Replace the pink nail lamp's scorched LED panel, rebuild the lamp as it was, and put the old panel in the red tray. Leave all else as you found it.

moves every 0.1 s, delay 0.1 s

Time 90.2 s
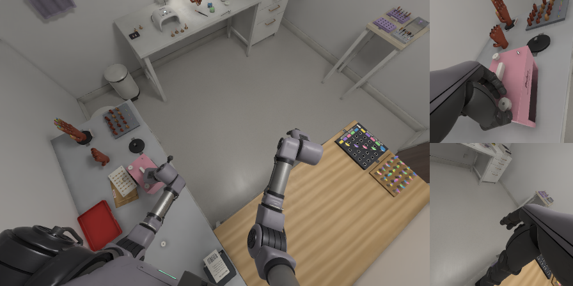C569 R582684320500600500538500593096t515488623i526605624m505606625r484606622l460602603e536642227 L421729292499600499598500478032t515477624i523430625m505429625r489460564l473463558e431651215

L501500500501555499500l500500501
L501499500501555500500
L501499500501556499500
L500499499501554499500
L500499500501548499500
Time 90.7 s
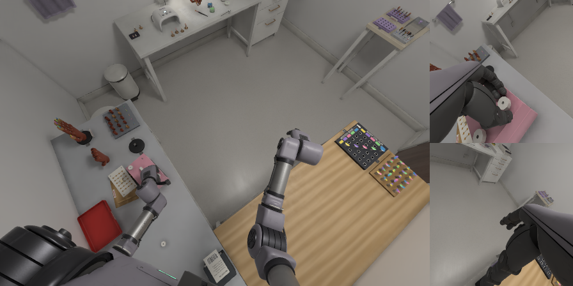C569 R582684320500600500538500593096t515488623i526605624m505606625r484606622l460602603e536642227 L421729292499600499532499405032t515476624i523430625m505429625r489460566l473463559e415644199

L500499500501541499500
L500499500500538499500
L500500500500537499500
L500500500500538500500
L500500500500539500500
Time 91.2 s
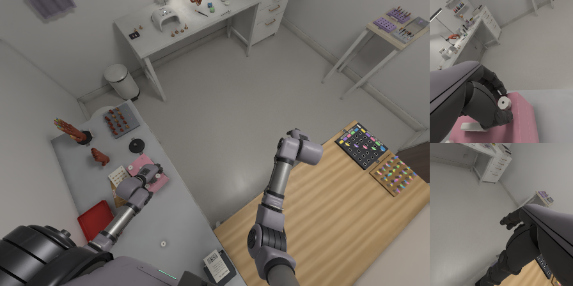C569 R582684320500600500538500593096t515488623i526605624m505606625r484606622l460602603e536642227 L421729292499600500458500409032t515476624i523430625m505429625r489460566l473463559e399639202

L501499500499542499500
L501499500499546499500
L501499500499550499500
L501499499499553499500
L500498500499555500500
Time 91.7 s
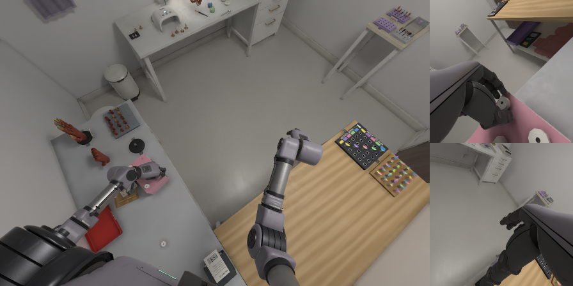C569 R582684320500600500538500593096t515488623i526605624m505606625r484606622l460602603e536642227 L421729291499600501405499469032t515476624i523430625m505429625r489460566l473463559e385635219

L499499500499556500500
L500500500498556500500
L500500500498555500500
L500500500499555501500
L499500499499554501500
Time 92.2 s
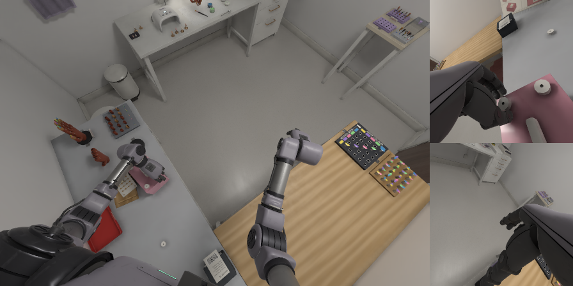C569 R582684320500600500538500593096t515488623i526605624m505606625r484606622l460602603e536643227 L421729291501600501424500565032t515476624i523430625m505429625r489460566l473463559e396642238

L499499499498548502500
L500499500498540502500
L500499500499524502500
hold
L499500500500502501500
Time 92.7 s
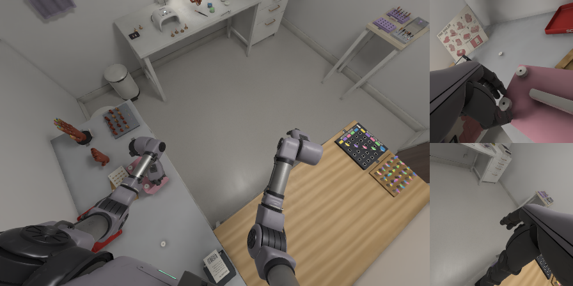C569 R582684320500600500538500593096t515488623i526605624m505606625r484606622l460602603e536642227 L421729291501600500482500598032t515476624i523430625m505429625r489460566l473463559e414648244

hold
hold
Lt500499500
Lt500495500i500504500m500504500
hold
Lt500495500i500504500
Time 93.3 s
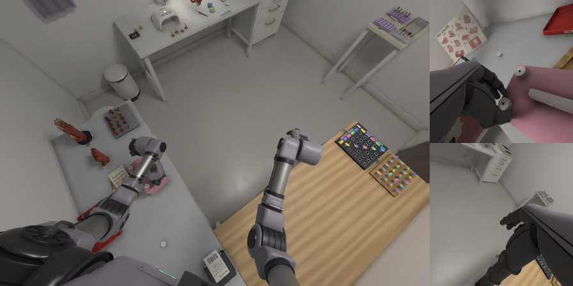C569 R582684320500600500538500593096t515488623i526605624m505606625r484606622l460602603e536642227 L421729291500600500483500598028t515474624i522431625m505431625r489460566l473463559e415648244

Lt500500499i500504500m500504500
Lt500501499i500504500m500504500
Lt500501500i500504500m500504501
Lt500501500i500505500m500504500
Li500504500m500505500
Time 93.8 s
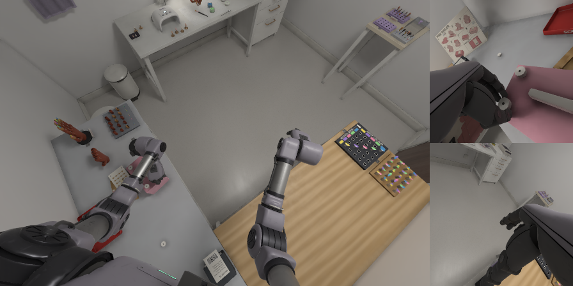C569 R582684320500600500538500593096t515488623i526605624m505606625r484606622l460602603e536642227 L421729291500600500482500598022t515474624i522438625m505437625r489460566l473463559e415648245

Li500505500m500505500
Li500499500m500505500
Lt500498500i500502500m500501500
Lt501492498i500504498m500502498r500500499l500500499
Lt501489498i499506498m500504497r500500497l500500497
L500500500500499500500
L500500500500489500500i499506498m500505498r500500497
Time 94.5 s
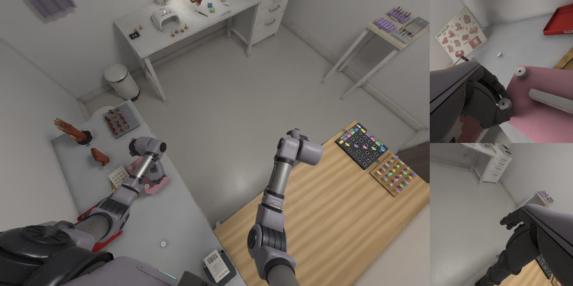C569 R582684320500600500538500593096t515488623i526605624m505606625r484606622l460602603e536642227 L421729291500600500482500598017t515473624i522440625m505441625r489460564l473463558e415648244

L500500501500475500500r500500497l500500498
L500500501500461500500l500500498
L500500500500451500500t501490497i499507498r500500497l500500498
L500500500500446499500t502488497i499508498m500506498r500499497l500500498
L500500500500445499500t502487497l500499498
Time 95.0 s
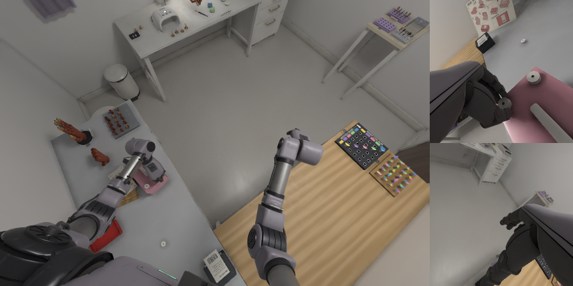C569 R582684320500600500538500593096t515488623i526605624m505606625r484606622l460602603e536642227 L421729291499600500435499576016t514472624i522440625m505441625r489460560l473463555e403645242

L500500500500444499500r500499498l500499498
L500500500501444499500i499508497r500499498l500499498
L499500500501444500500
L499500500501445500500
L499500500501448500500r500499499l500499499
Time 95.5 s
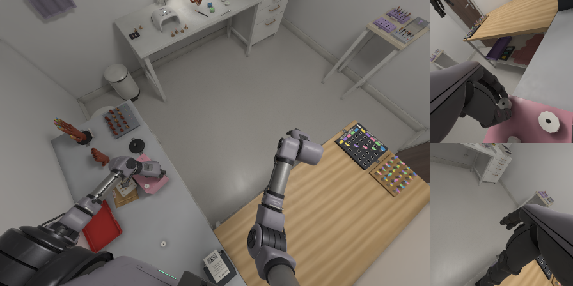C569 R582684320500600500538500593096t515488623i526605624m505606625r484606622l460602603e536642227 L422729292499600499401499484016t514472624i522440625m505441625r488458556l473461552e385636225

L499500500501451500500
L499500500501455500500
L499500499501458500500
L499500499501462501500
L500500499501462501500
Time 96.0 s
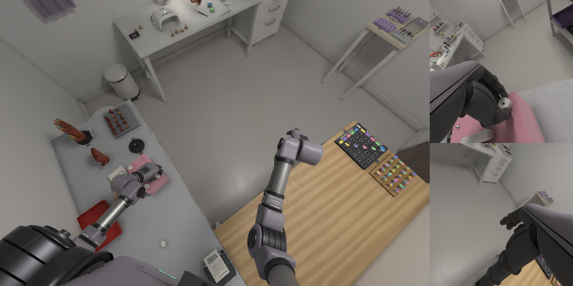C569 R582684320500600500538500593096t515488623i526605624m505606625r484606622l460602603e536643227 L421729292500600499449499414016t515471624i522440625m505441625r488457555l472461551e393637206

L500500499501462501500
L500500500501461501500
L500500499500458501500
L500500499500450501500
L500500500501446501500
